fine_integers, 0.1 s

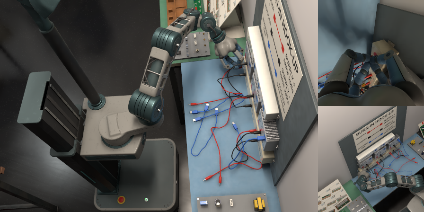R 617 316 106, 51 -36 -78, 55 -56 62, 5, tips 0 -15 153, 8 0 150, 0 9 151, -12 0 153. Base. Camera 469 -580 1377, -15 48 -87, 99 3 -16
61749,31597,10557,23230,9976,4644,499,0,-1506,15350,829,0,15015,0,892,15069,-1248,0,15293,0,0,0

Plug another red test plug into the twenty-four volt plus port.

62008,31830,10567,22983,10011,5119,0,0,594,13950,-1721,0,12856,0,-1770,12806,1938,0,12700,3,0,-7
